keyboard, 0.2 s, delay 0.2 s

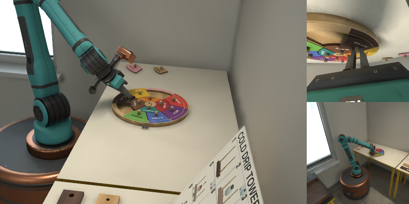R -74 644 1345, 55 75 37, -63 8 77, 13. Base. Camera 687, 2 45 89, 100 -6 0

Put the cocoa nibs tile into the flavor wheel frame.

> a1 s1 x13
